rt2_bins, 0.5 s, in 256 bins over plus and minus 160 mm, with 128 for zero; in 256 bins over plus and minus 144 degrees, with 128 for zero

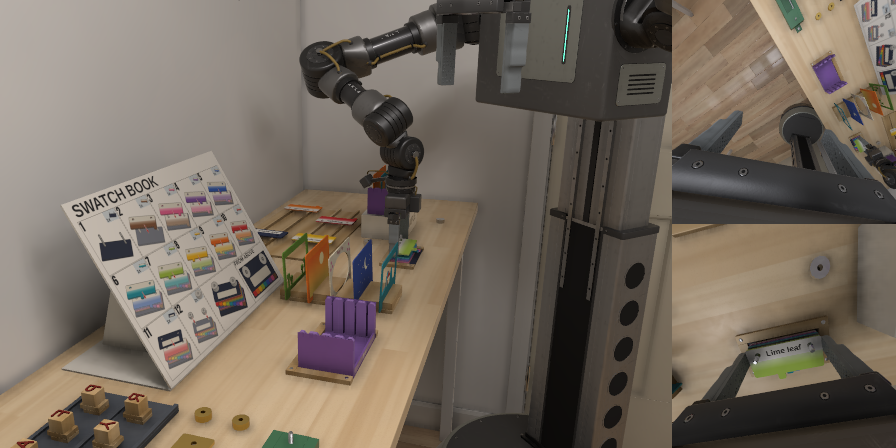R 323 -171 37, 0 0 -100, -69 -73 0, 100. L 551 350 439, 0 0 -100, 0 -100 0, 110. Base. Camera 1027 947 494, -42 -86 -30, -90 44 0

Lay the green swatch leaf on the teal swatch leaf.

0 128 128 126 128 128 128 0 128 128 128 128 128 128 0 128 128 128
